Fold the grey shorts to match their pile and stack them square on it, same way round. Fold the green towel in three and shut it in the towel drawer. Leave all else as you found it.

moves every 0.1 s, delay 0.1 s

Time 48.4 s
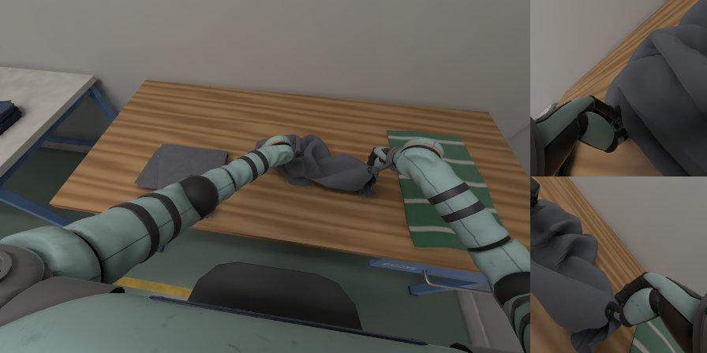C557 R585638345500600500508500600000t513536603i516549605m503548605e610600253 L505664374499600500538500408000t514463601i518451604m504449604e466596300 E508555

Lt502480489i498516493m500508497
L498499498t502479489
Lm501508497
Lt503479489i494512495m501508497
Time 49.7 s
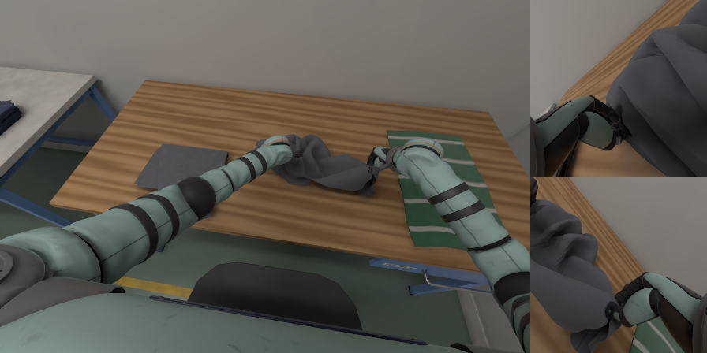C557 R585638345500600500508500600000t513536603i516549605m503548605e610600253 L504664373499600500537500407000t509461601i517455604m504451605e464597299 E508555

R499496499 L491487496500505499500
R499495499 L491485496500506500500t507477487i499517491
R499494499 L491484496500506500500
R499494499 L491482496500506500500m501511495
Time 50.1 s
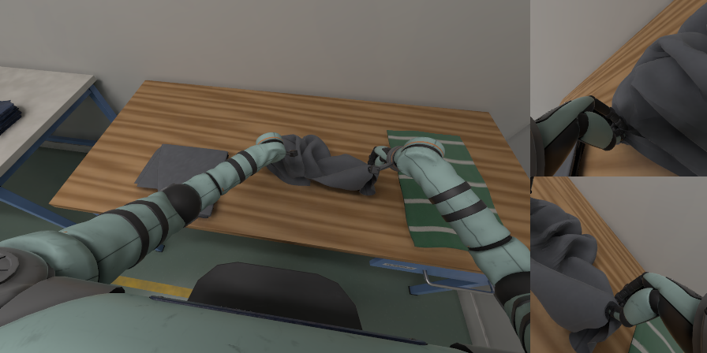C557 R586637345500600500508500600000t513536603i516549605m503548605e611600253 L501659372500600500529500404000t509461601i518455604m503451605e456602298 E508555

R499494499 L492481496500506500500
R499493499500501500500 L492481495500506500500
R500492500500502500500 L490479495500508500500
R500490500500502500500 L490476494500509500500
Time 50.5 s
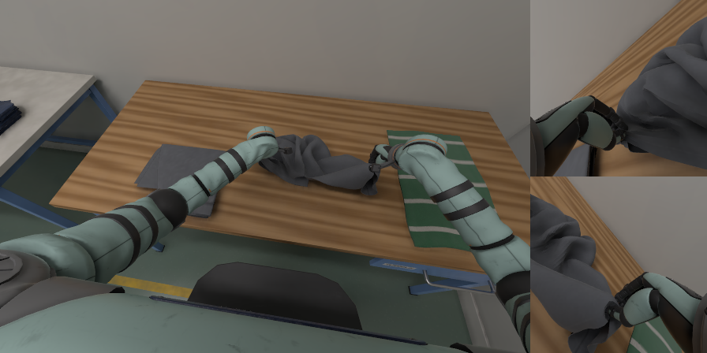C557 R585635345500600500509500600000t513536603i516549605m503548605e611599253 L498651370500600500519500402000t509461601i518455604m502452605e448604296 E508555

R500487500500502500500 L490473494500510500500e481498501
R501485500500502500500 L489471494499510500500e480496503
R502483501500502500500 L489469493499510500500
R502482501500503500500 L489467493500510500500
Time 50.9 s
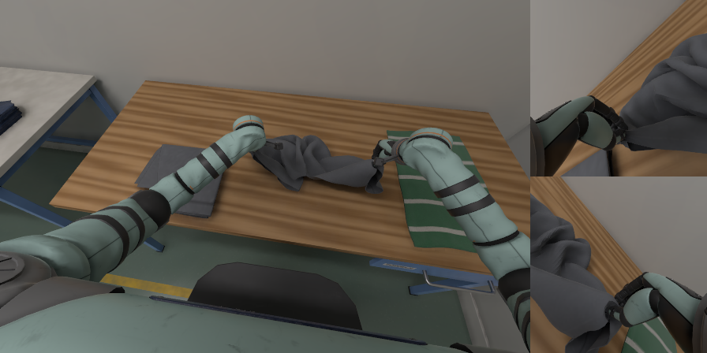C557 R586630345500600500512500599000t513536603i516549605m503548605e612598254 L494639368500600500504500400000t509461601i518455604m502452605e439605296 E508555

R502480501500503499500 L489464493500509500500
R503478502500502499500 L488462492499509500500
R503477502500502500500 L488461491499510500500
R502481501m501490495 L491469493500508500500
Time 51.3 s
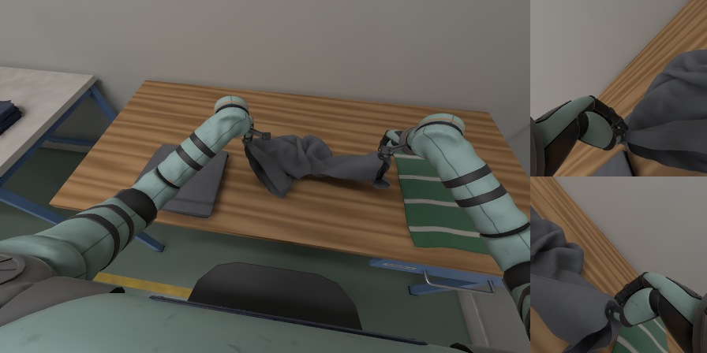C557 R588621347500600500515500599000t513536603i516549605m503548605e613595257 L489623365500600500489500401000t509461601i518455604m502452605e432603296 E508555

R501490500500501500500 L496484497
hold
hold
hold
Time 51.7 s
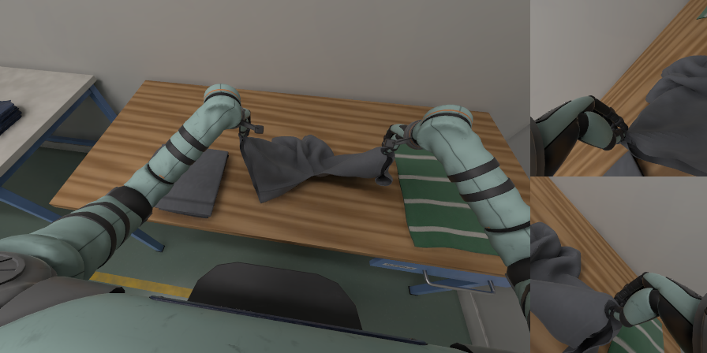C557 R588618347500600500517500599000t513536603i516549605m504548605e614593258 L487617364500600500483500401000t509461601i518455604m502452605e430602297 E508555

hold
hold
hold
hold
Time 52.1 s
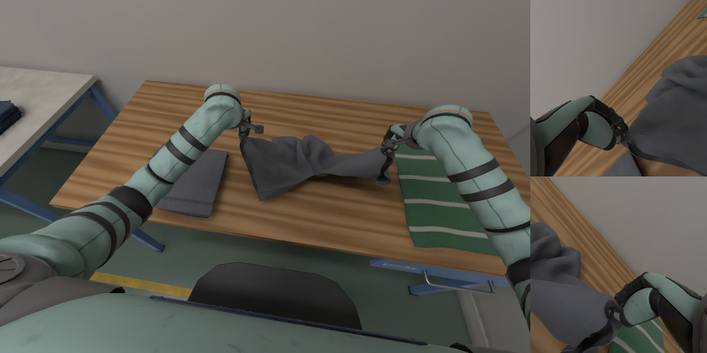C557 R588618347500600500517500599000t513536603i516549605m504548605e614593258 L487618364500600500484500401000t509461601i518455604m502452605e430602297 E508555

hold
hold
hold
hold
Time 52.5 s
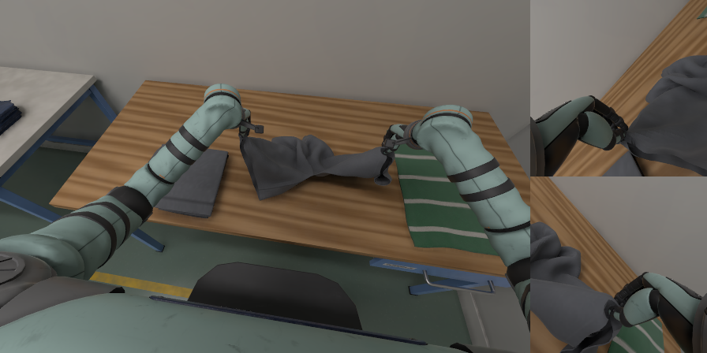C557 R588618347500600500517500599000t513536603i516549605m504548605e614593258 L487618364500600500484500401000t509461601i518455604m502452605e430602297 E508555

hold
hold
hold
hold
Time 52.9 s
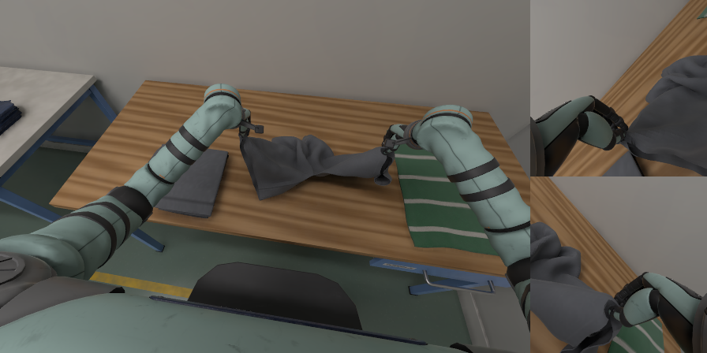C557 R588618347500600500517500599000t513536603i516549605m504548605e614593258 L487618364500600500484500401000t509461601i518455604m502452605e430602297 E508555

hold
hold
hold
hold
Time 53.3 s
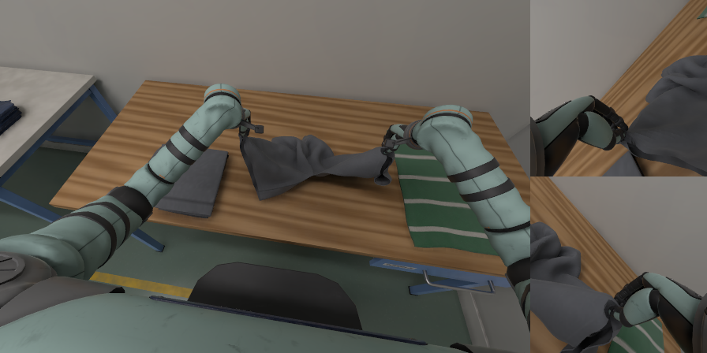C557 R588618347500600500517500599000t513536603i516549605m504548605e614593258 L487618364500600500484500401000t509461601i518455604m502452605e430602297 E508555

hold
hold
hold
R503488502503500499500 L498488503503500500500e496494505
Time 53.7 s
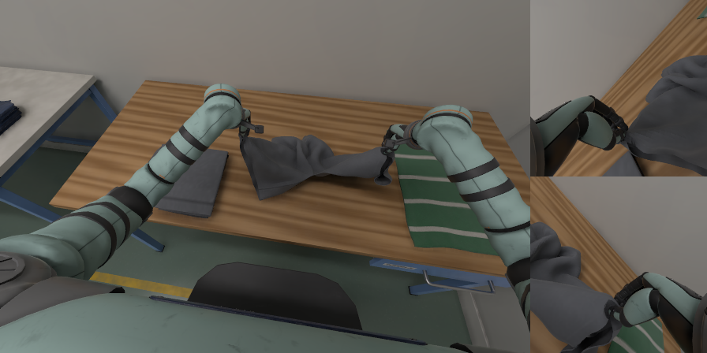C557 R588618347500600500517500599000t513536603i516549605m504548605e614593258 L487618364500600500484500401000t509461601i518455604m502452605e430602297 E508555

R507477506506500499500 L496477508506500499500
R508473508507500499500 L496474510507500499500
R508474508507500499500 L496474510507500499500
R508474509508500499500 L497474510507500499500
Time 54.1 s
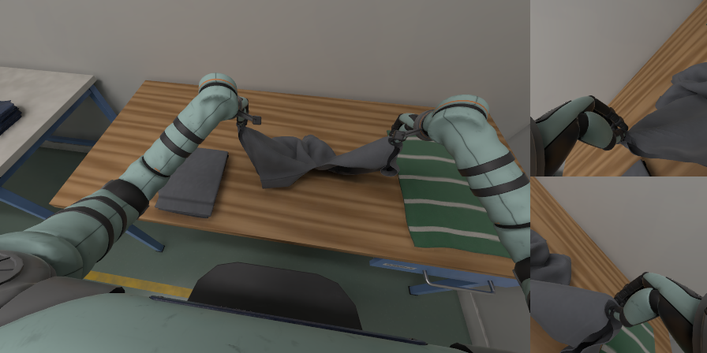C557 R592609350501600508516492598000t513536603i516549605m504548605e615591259 L486609368501600509484509402000t509461601i518455604m502452605e428599300 E508555

R508475509508500499500 L497475510507500499500
R508475509507500499500 L497475511507500499500
R508475510507500499500 L497475512507500499500
R508474510507500499500 L497475512507500498500
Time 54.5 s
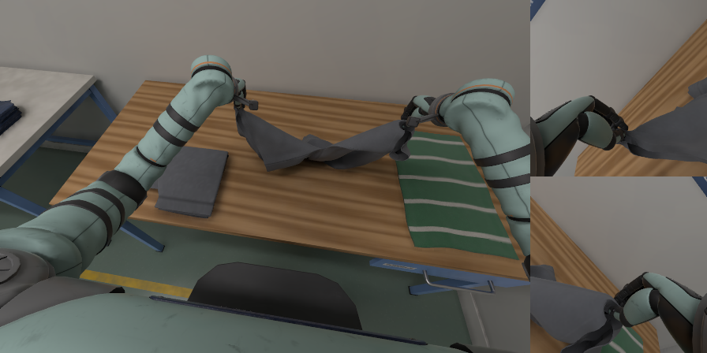C557 R595598355503598519516481597000t513536603i516549605m504548605e617588260 L485598374502598519484519403000t509461601i518455604m502452605e428595303 E508555

R508474510507500498500 L497475511508500499500
R507475510508500498500 L497475512508500499500
R507475511508500499500 L498475512507500499500
R508475511507500499500 L498475512507500499500
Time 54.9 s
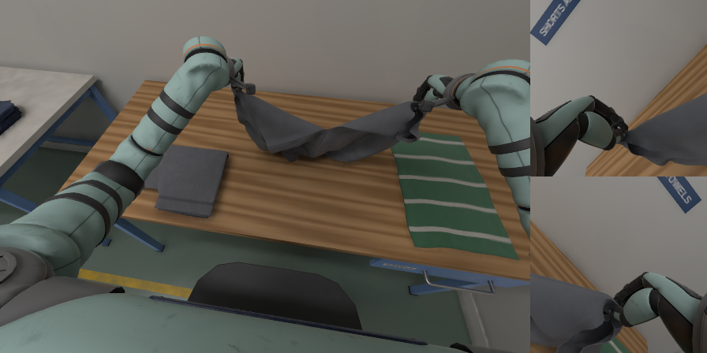C557 R599588361505595530516470594000t513536603i516549605m504548605e618584262 L485588380504595529484530406000t509461601i518455604m502452605e428591306 E508555

R508475511507500499500 L498475513508500498500
R507475511507501499500 L498476513508500498500
R507475512508501499500 L498476513507500499500
R507476512508500499500i500479490 L498476513508500499500
